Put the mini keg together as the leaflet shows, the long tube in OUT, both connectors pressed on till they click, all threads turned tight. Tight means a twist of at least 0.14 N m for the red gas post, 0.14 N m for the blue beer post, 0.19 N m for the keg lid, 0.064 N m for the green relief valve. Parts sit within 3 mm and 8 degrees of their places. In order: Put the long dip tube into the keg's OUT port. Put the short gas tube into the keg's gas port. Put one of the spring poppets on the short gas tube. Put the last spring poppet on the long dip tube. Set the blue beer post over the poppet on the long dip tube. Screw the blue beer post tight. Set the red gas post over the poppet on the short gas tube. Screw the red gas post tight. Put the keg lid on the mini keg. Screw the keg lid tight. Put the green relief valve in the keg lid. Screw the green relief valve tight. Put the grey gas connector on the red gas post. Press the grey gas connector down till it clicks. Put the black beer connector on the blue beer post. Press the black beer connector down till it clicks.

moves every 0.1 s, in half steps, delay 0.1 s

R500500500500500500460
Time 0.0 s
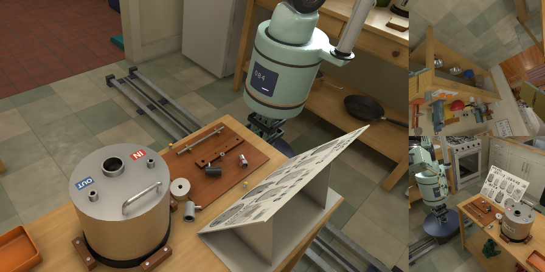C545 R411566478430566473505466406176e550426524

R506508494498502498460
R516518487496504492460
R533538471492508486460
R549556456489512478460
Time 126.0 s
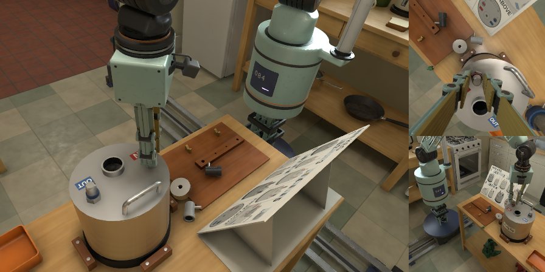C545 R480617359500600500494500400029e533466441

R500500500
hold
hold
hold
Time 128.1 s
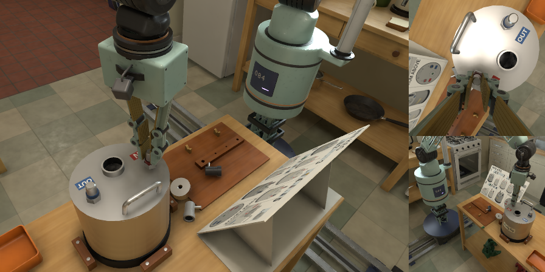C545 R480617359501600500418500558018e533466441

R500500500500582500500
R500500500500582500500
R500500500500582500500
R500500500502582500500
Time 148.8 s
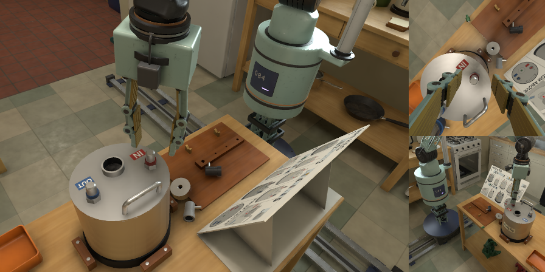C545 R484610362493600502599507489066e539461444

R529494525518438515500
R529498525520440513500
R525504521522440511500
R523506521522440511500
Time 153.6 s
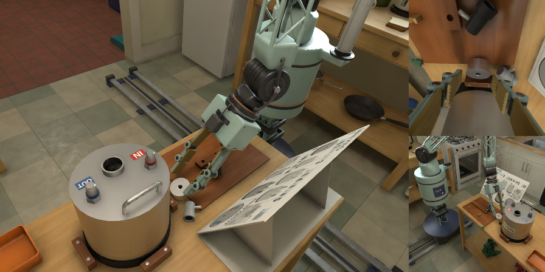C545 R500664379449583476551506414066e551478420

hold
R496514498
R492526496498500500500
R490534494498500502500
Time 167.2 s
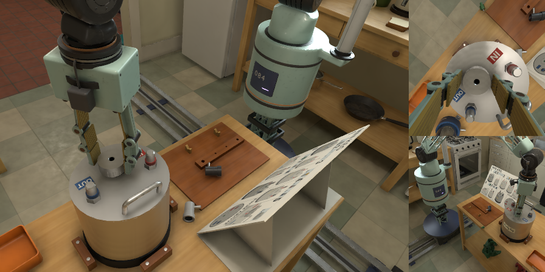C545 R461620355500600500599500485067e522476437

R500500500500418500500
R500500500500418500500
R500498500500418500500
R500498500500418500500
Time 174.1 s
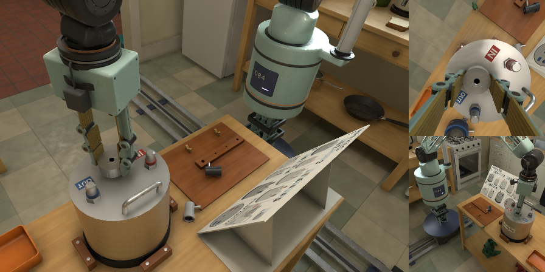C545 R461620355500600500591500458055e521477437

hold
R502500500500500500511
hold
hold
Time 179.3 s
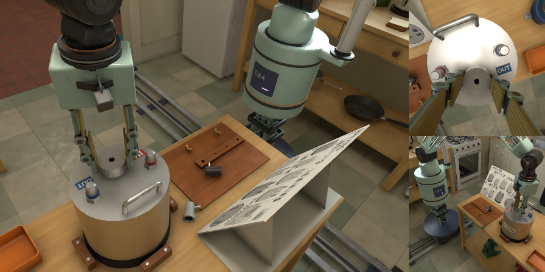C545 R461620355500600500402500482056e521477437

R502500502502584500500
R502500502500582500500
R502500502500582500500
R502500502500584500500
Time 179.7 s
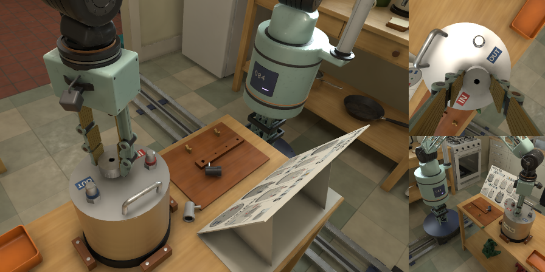C545 R461621355500600499413500549056e521476437

R502500502502584498500
R502500502500582498500
R502500502500582498500
R502500502500584500500
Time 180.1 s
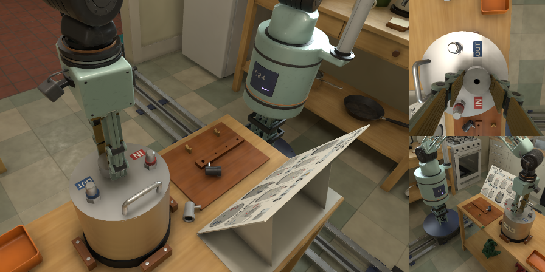C545 R461621355500600500450500587056e521477437

R502500502500584500500
R502500502500582498500
R502500502500582498500
R502500500500584498500
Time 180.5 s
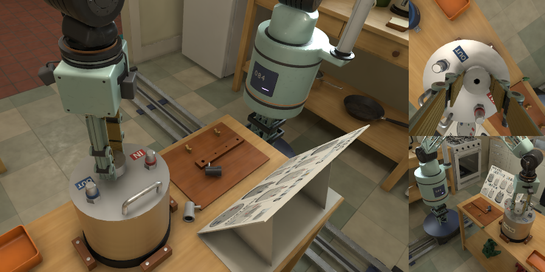C545 R461621355500600500517500598056e521477437

R502500500500584500500
R502500500500584500500
R502500500500582500500
R502500500500582500500
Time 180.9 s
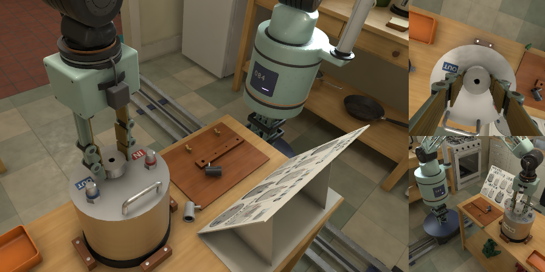C545 R461621355500600500572500570056e521477437

R502500500500582500500
R502500500500582500500
R502500500500582500500
R502500500500584500500
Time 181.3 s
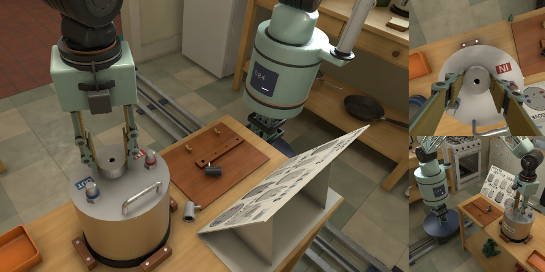C545 R461621355500600500599500516056e521477437

R502500500500584500500
R502500500500576500500
R502500500500548500500
hold
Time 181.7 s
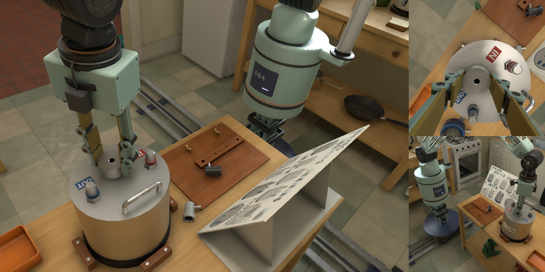C545 R461621355500600500592500460056e521477437

hold
hold
R500500500500500500511
hold
hold
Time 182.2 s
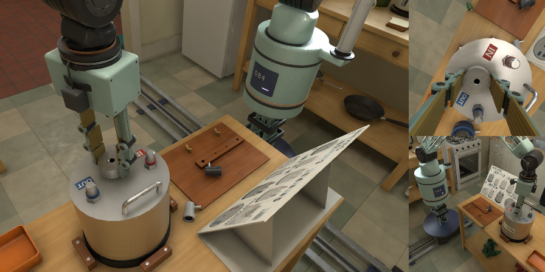C545 R461621355500600500590500457057e521477437

hold
hold
hold
R500500500500482500500
R500500500500448500500
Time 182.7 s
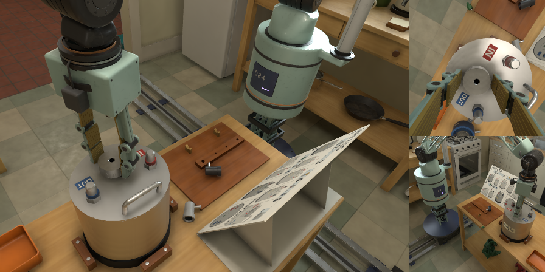C545 R461621355500600500591500458067e521477437

R500500500500426500500
R500500500500418500500
R500500500500418500500
R500500500500418500500
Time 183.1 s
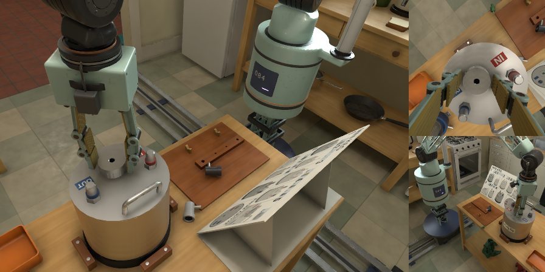C545 R461621355500600500599500511067e521477437

R500500500500418500500
R500500500500418500500
R500500500500418500500
R500500500500418500500
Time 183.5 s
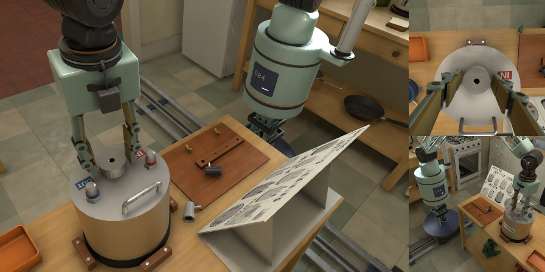C545 R461621355500600500574500567067e521477437

R500500500500418500500
R500500500500420500500
R500500500500420500500
R500500500500418500500
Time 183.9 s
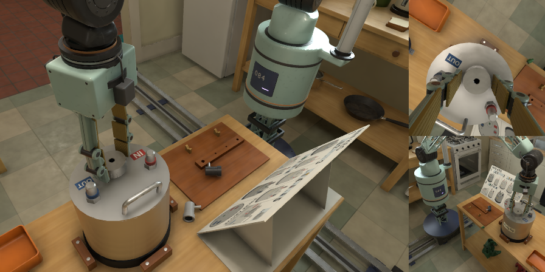C545 R461621355500600500522500597067e521477437

R500500500500418500500
R500500500500418500500
R500500500500418500500
R500500500500418500500
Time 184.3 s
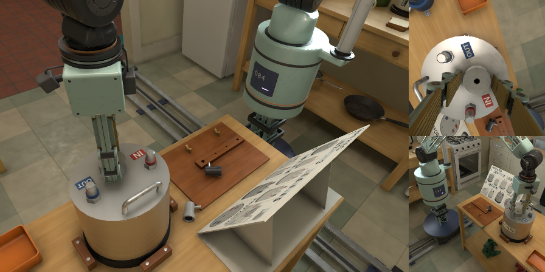C545 R461621355500600500461500592067e521477437

R500500500500420500500
R500500500500420500500
R500500500500418500500
R500500500500418500500
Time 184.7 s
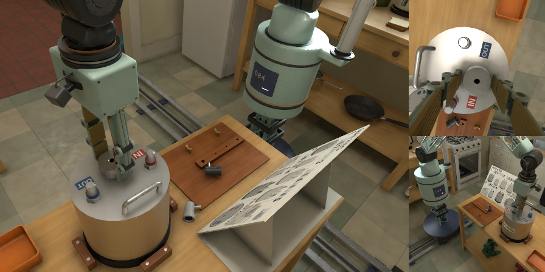C545 R461621355500600500415500553067e521477437

R500500500500418500500
R500500500500418500500
R500500500500418500500
R500500500500418502500
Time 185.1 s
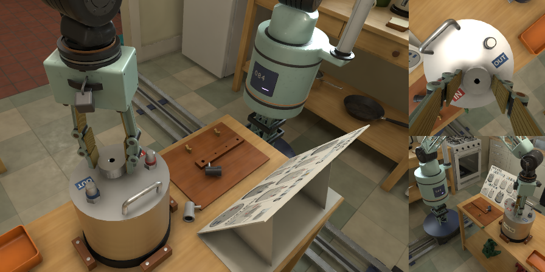C545 R461621355501600500400501494067e521477437

R500500500500418502500
R502500500500418500500
R500500500500420500500
R500500500500422500500
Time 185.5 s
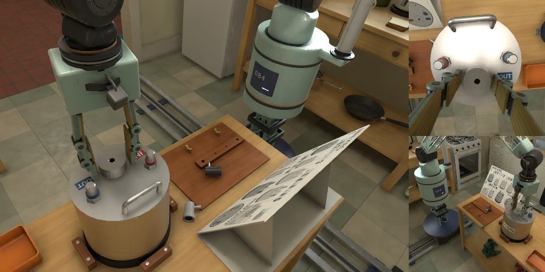C545 R461621355500600500422500437067e521477437

R500500500500446500500
R500502500500478500500
hold
hold
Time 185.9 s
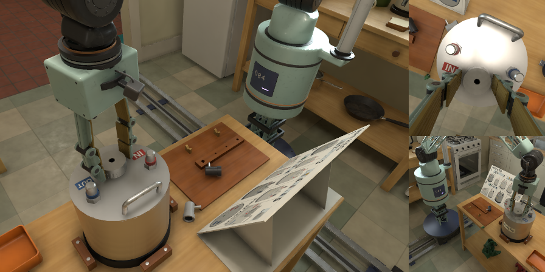C545 R461621355500600500446500416067e521477437

R500500500500502500484
hold
hold
hold
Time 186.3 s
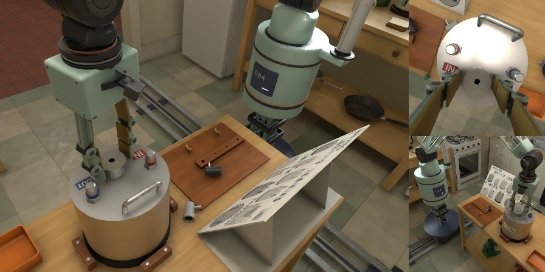C545 R461621355500600500445500416062e521477437

hold
hold
R500500502500502500495
R500500502500528500500
R500500502500560500500
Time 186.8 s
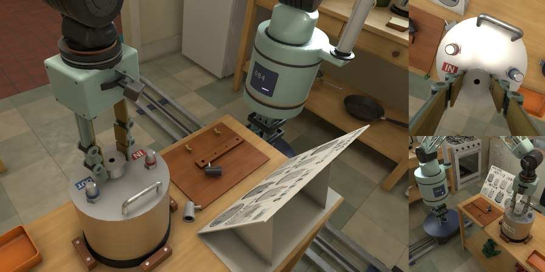C545 R461621355500600500443500418056e521477437

R500500502500578500500
R500500502500584500500
R502500502500584500500
R502500502500584500500
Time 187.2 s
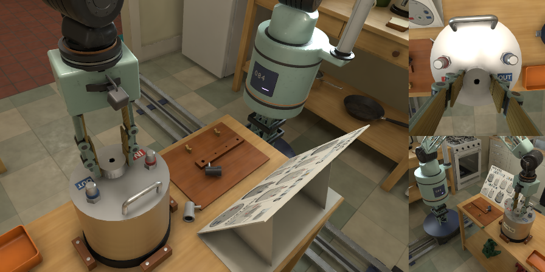C545 R461621355500600500411500455056e521477437

R502500502500584500500
R500500502500584500500
R500500502500584498500
R502500502502584498500
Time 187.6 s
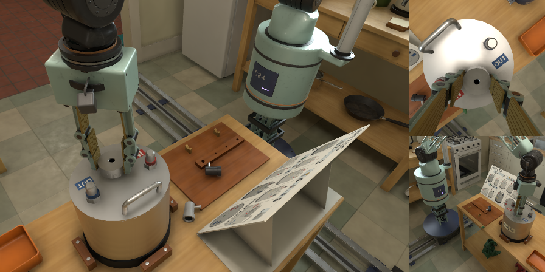C545 R461621355500600499403500523056e521477437

R502500502502584498500
R502500502500584500500
R502500502500584500500
R502500502500584500500
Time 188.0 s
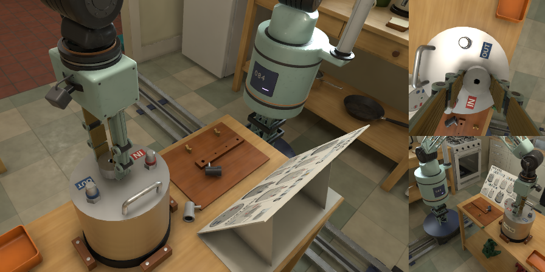C545 R461621355499600500434500575056e521477437

R500500500500584498500
R500500500500582498500
R500500500500582498500
R502500502500584500500
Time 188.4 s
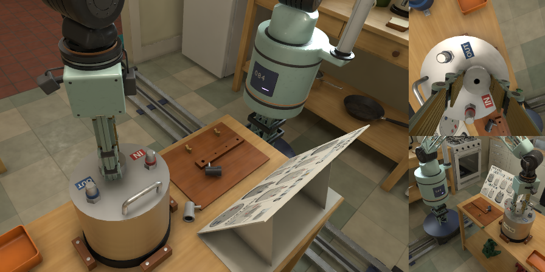C545 R461621355500600500491500600055e521477437

R502500502500582502500
R502500502500582500500
R500500502500582498500
R500500502500582498500
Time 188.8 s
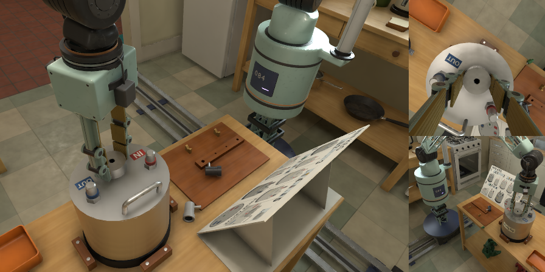C545 R461621355499600500544500590055e521477437

R500500502500582500500
R502500502500582500500
R502500502500582500500
R502500502500582500500
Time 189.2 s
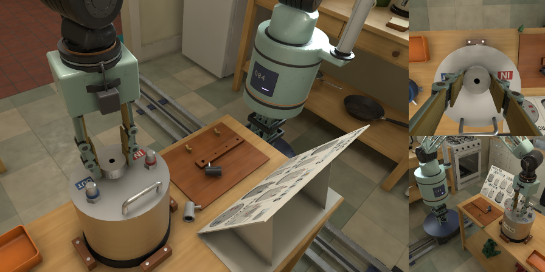C545 R461622355500600500588500548055e521477437

R502500502500572500500
R502500500500558500500
R502500500502550500500
R500500500502548500500
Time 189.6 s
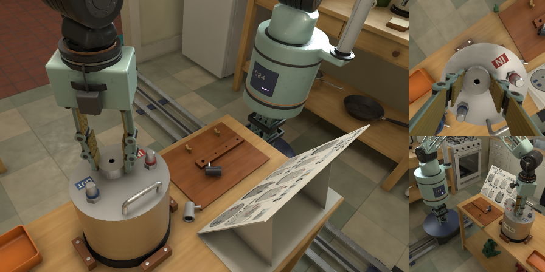C545 R461622355500600500600500492054e521477437

R500500500500548500500
R502500500498548500500
R502500500500536500500
hold
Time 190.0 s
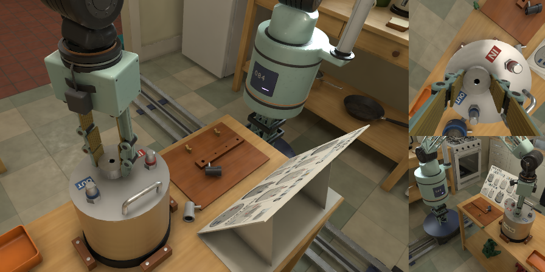C545 R461622355500600500593500464056e521477437

hold
R500500500500502500510
hold
hold
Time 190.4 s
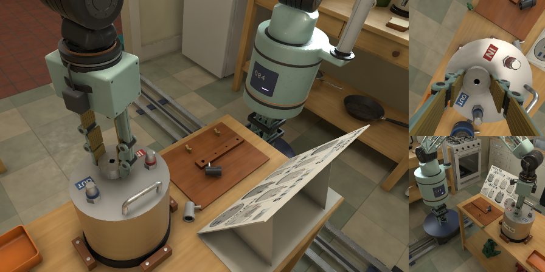C545 R461622355500600501591500458057e521477437

hold
R500498500
R500486500
R500468502
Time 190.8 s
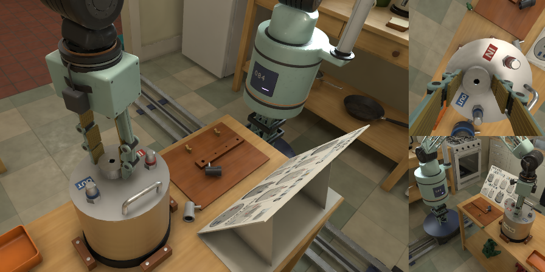C545 R461621355500600501590500457066e521477437

R503454524500496500500
R508450554500492500500
R513474582498486500500
R517508597500480500500
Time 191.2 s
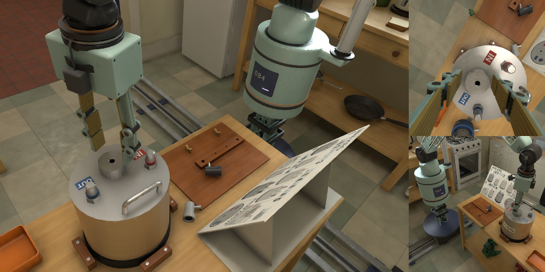C545 R462612363499600500592500461066e525467446

R517538601502476498500
R517548597502474498500
R515556593502470498500
R515564589504466498500
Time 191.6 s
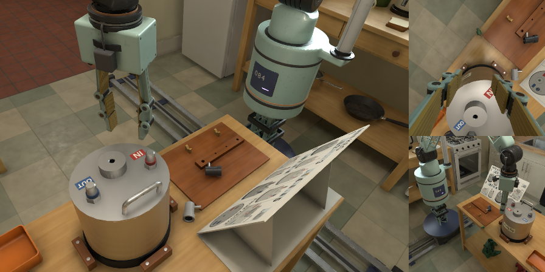C545 R466620384499600498598500479066e524460455

R513572582504466500500
R512578578504466500500
R512584568502468498500
R510590560502470498500
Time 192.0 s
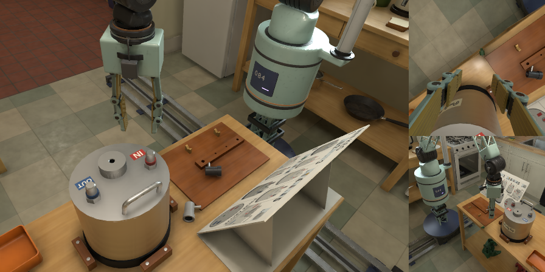C545 R468636401500600499600500505066e519462457

R508598550502474500500
R507600538502478500500
R505590526502482500500
R501574516500488502500
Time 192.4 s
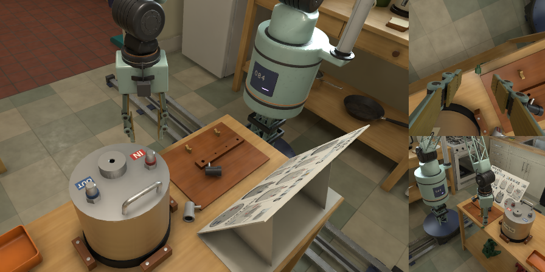C545 R470657411501600500597499523066e510472453

R502550506500494502500
R502528502
R500512500
hold
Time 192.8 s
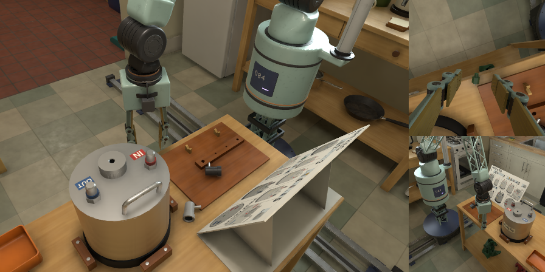C545 R470667412500600500596500527066e507477450

hold
hold
R500500500500500500467
hold
hold
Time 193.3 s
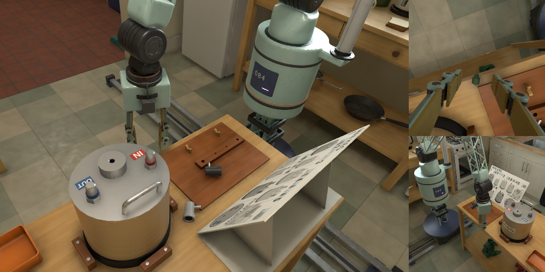C545 R470667412500600500596500527063e507477450

hold
hold
hold
R500506500
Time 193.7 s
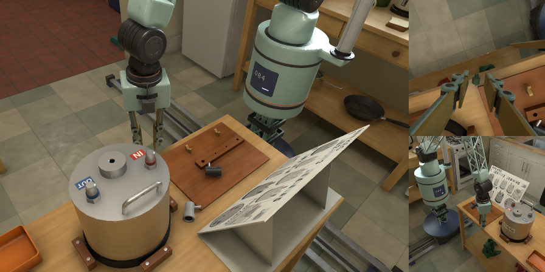C545 R470667412500600500596500527033e507477450

R500518500
R500530500
R500534498
R500526498
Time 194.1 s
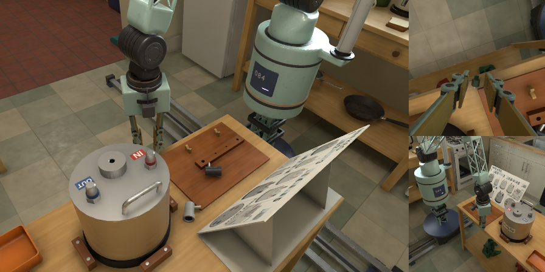C545 R470673412500600500596500527033e505481447

R500514500502498502500
hold
R500500500500500500500
hold
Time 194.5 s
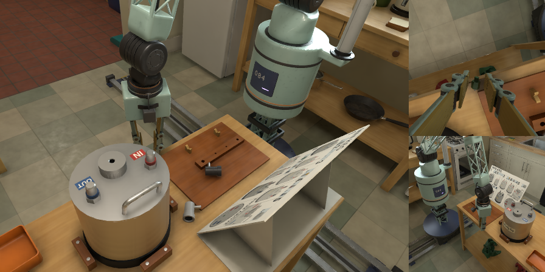C545 R470674412500600501596500528033e504482446

hold
R500498500500500500466
hold
hold
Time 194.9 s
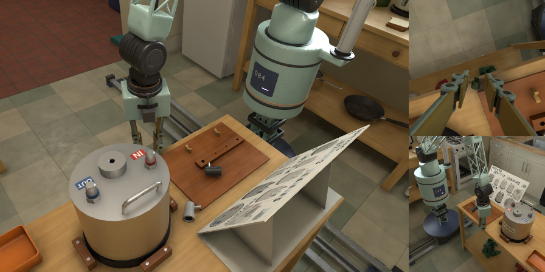C545 R470674412500600501596500528033e504482446

hold
hold
hold
R500496500
